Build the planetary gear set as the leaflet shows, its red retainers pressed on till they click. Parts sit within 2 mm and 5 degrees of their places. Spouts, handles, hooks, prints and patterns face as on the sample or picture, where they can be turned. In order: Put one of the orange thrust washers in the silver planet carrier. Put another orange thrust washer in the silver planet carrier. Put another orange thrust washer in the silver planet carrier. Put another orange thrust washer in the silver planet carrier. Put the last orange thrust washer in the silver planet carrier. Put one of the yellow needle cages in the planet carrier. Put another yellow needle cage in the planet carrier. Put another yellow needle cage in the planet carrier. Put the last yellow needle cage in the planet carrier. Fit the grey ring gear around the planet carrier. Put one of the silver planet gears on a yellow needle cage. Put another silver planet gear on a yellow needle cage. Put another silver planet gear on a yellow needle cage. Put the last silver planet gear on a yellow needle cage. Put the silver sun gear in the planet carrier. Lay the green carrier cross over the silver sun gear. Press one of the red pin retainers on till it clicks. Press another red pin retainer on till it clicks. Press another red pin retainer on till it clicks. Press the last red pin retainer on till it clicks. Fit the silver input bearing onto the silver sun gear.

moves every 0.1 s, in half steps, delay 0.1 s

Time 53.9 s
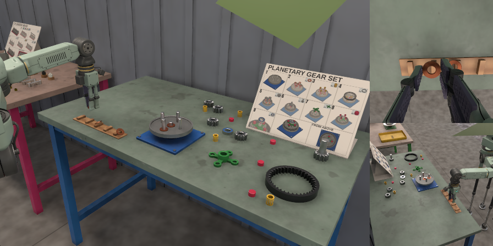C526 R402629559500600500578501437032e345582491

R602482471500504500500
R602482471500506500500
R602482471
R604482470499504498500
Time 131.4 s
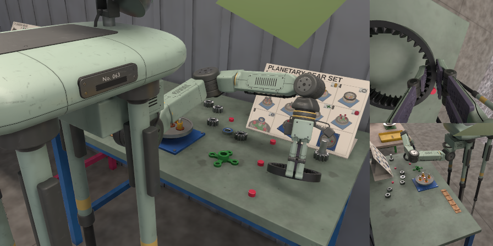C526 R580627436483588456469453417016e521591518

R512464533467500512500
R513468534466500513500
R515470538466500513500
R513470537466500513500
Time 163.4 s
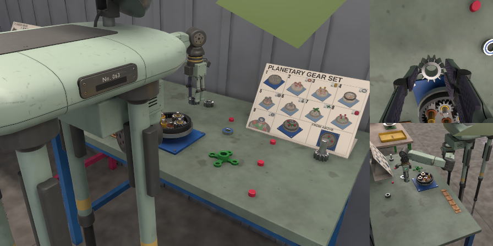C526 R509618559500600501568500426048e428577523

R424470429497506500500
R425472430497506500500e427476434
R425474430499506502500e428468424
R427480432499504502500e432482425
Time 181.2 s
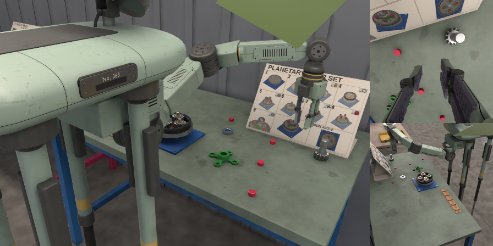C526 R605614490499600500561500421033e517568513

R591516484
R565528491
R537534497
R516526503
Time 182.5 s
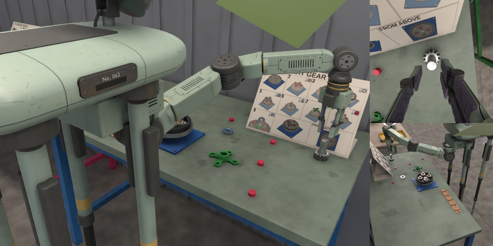C526 R623621486500600500561500421033e535574499

R498538499
R498540499
R500536500
R500526500
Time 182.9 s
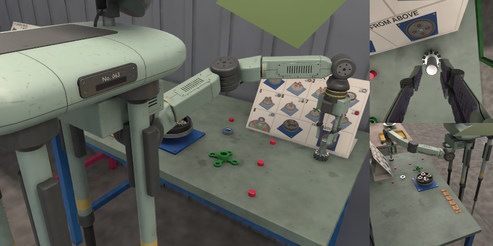C526 R622628486500600500561500421033e534577501

R500514500
hold
hold
R500500500500500500476
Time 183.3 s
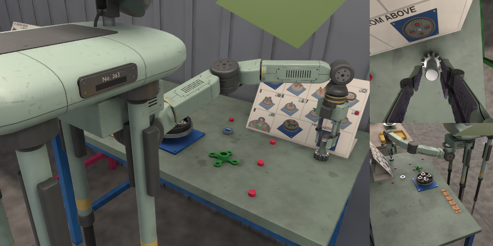C526 R623631486500600500561500421033e534579502

hold
hold
hold
hold
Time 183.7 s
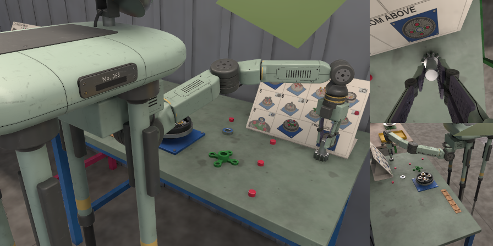C526 R623631486500600500561500421022e534579502

hold
hold
hold
R497480500
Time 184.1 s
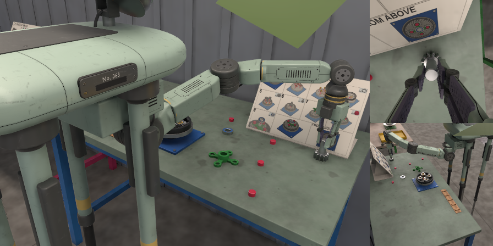C526 R623631486500600501561500421022e534579502

R492460501
R467444509500498500500
R439442517500496500500
R417450525
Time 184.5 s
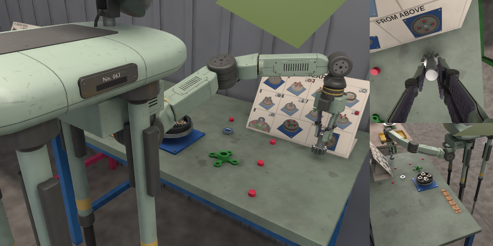C526 R618624487500600501562501421022e532576503

R405462527499496502500
R399474528499496502500
R396476528499496502500
R396478528499496502500
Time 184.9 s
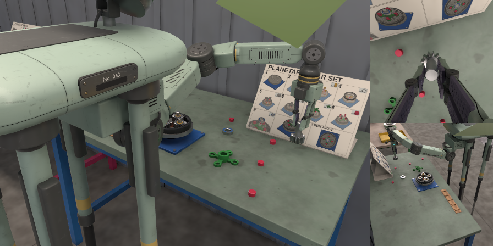C526 R598617493500600500564500423022e514569515

R396478531e403490542
R398480529499496502500
R398482529
R396480528499496502500
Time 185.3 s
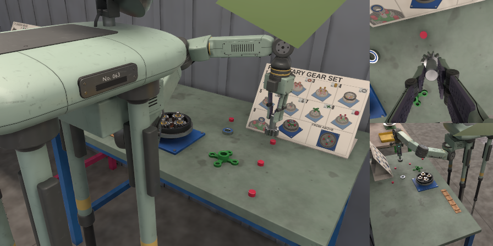C526 R576613499500600500566500425022e493566524

R396480528
R396480528502496501500
R396480531502496501500
R398478529499496502500
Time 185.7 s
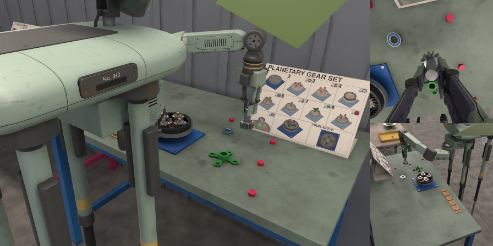C526 R555609505500600501568500426022e471564528

R398480529
R398480529499496502500
R398480529e402520486
R399480528500496500500e405524483
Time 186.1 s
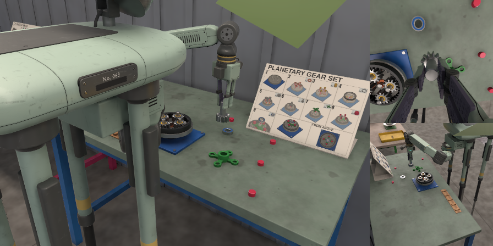C526 R533605511500600500570500428022e449566527

R398480529500496500500
R398480529499496502500e404506459
R396480528e401496447
R395482530502496501500e403488432
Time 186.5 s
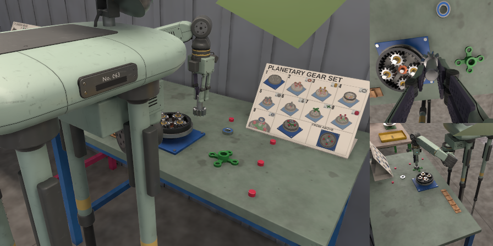C526 R512602518500600500571500430022e429570521

R398488529502496501500e408492429
R409504526e421502435
R422520521499498502500e435502438
R453534513e456506459
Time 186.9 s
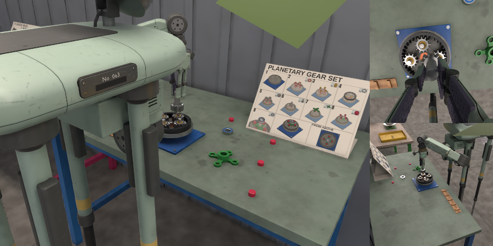C526 R491602523500600500573500431022e409570507

R483538504e479512485
R500528503e493512502
R502516501e497504500
Re497502500
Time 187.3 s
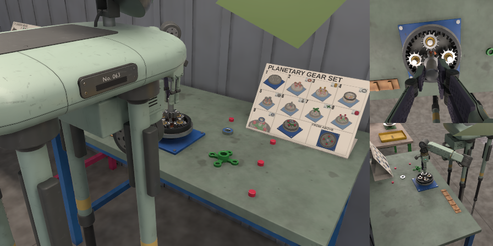C526 R487609524499600500573500432022e403572502

R500500500
hold
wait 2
R501498498
R500502500500498500500
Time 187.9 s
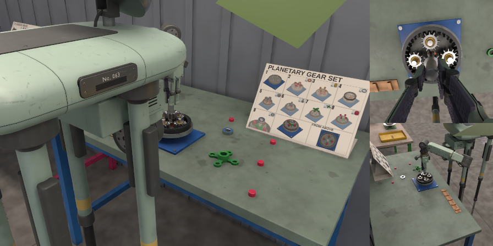C526 R487609525499600500573500432022e403572502

R500504500
R498506499
R498508499
R500508500
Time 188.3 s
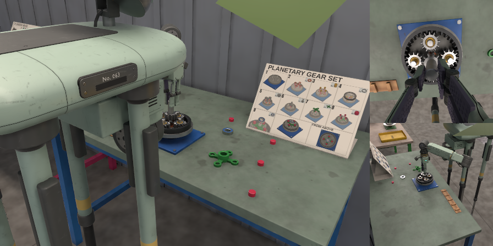C526 R487611524499600500574500432022e403572502

R500506500
R500506500
R500508500
R500508500
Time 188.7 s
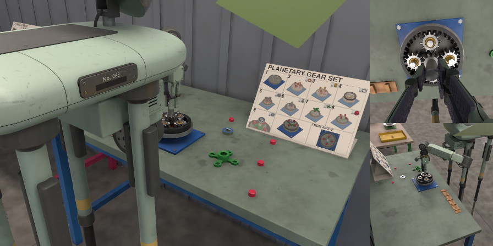C526 R487613524499600500574501432022e403573502

R500508500
R500506500
R501506498
R500508500
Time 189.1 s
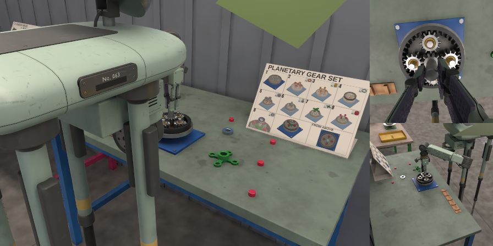C526 R487615524500600500574500432022e402574502

R500508500
R500508500
R500506500
hold
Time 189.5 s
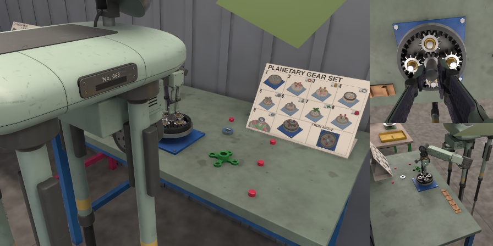C526 R487618524499600500574500432022e402575503

hold
R500500500500500500510
R500500500500500500509
hold
hold
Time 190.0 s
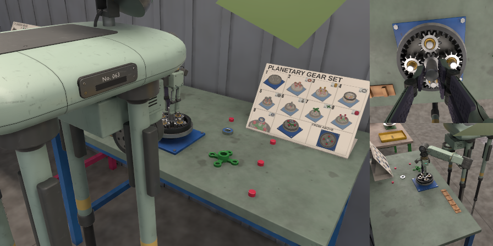C526 R487618524500600500574500432026e402576502

hold
hold
R500480500
R503460497500500500520
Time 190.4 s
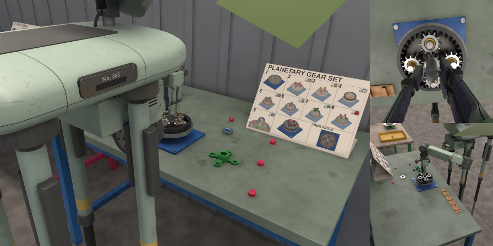C526 R487616524500600500574500432031e402575502

R522452479
R546462460
R567488444
R575516435
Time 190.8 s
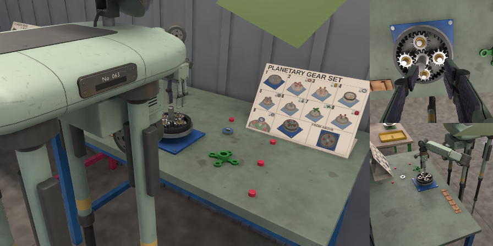C526 R494609519500600500574501432050e406569504

R577532432e563488547
R580536431e572502560
R580538431e584514567
R580538431e593512564
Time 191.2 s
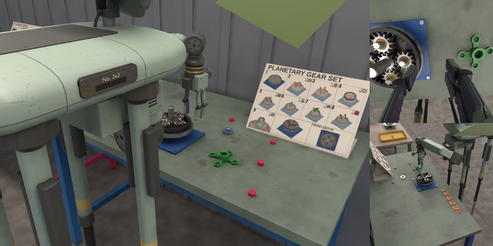C526 R510615505499600500574501432051e419565513

R580540431e605518561
R578542435e607516553
R571546439e608528545
R564548444e605536540
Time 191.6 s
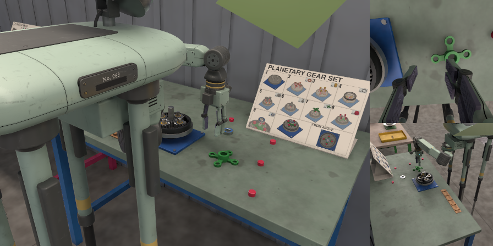C526 R527624491499600500574501432051e441568525

R543546463e570530525
R522542479
R509528492
R504512498
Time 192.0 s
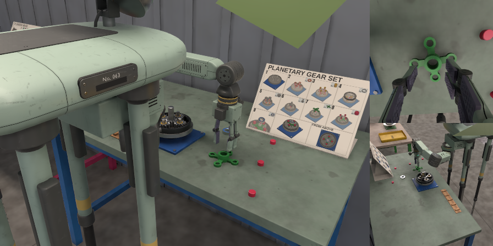C526 R535633483499600500574501432051e458573531

hold
hold
R498516499
R498532496
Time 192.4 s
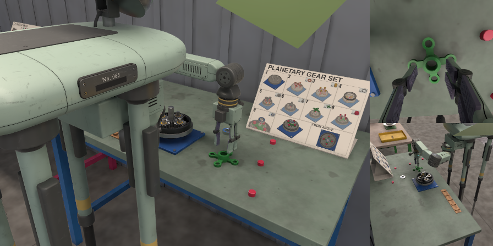C526 R535634483500600500574500432051e459573531

R498536499
R500530500
R500518500
hold
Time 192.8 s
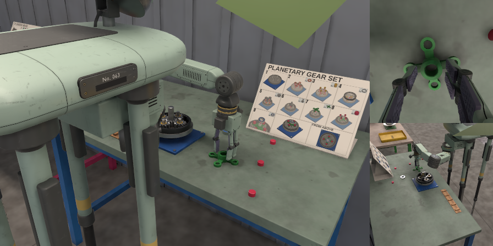C526 R535641483499600500574500432051e459576532

hold
R500500500500500500476
hold
hold
hold
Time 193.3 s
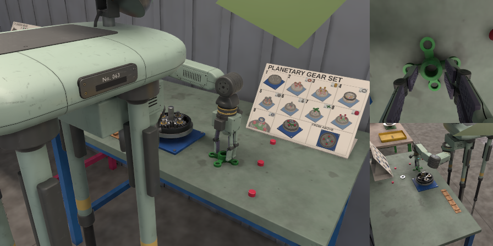C526 R535641483499600500574500432045e459576532

hold
hold
hold
hold
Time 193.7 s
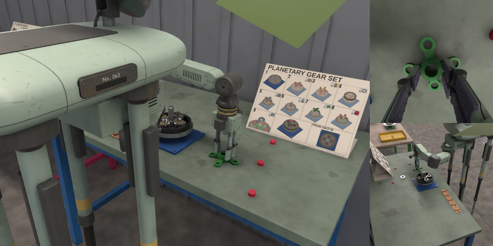C526 R535641483499600500574500432039e459576532

R499480502
R496460505
R484436513
R472422524500502500500
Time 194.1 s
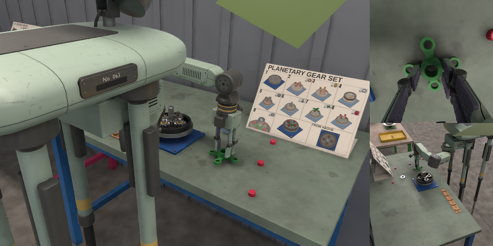C526 R534637483499600500574500432039e458575531

R461416535e441492487
R453420541500502500500
R446422546500504500500
R442428548
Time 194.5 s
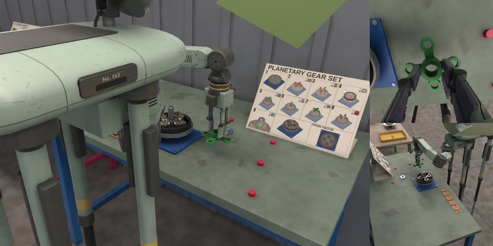C526 R527621490500600500573500431039e446572528

R438432553
R434438557502502501500e421486460
R430448559e415472445
R426456564500502503500e415476443
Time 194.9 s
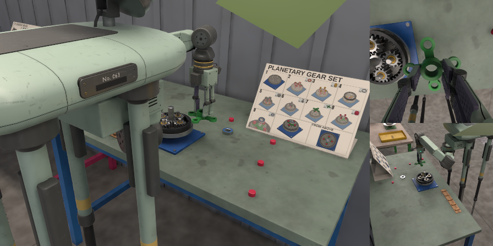C526 R514606501501600500571500430039e430572523

R424470567500504500500e421490442
R424484567e426496442
R424498564e432492438
R433510559502502501500e447504454
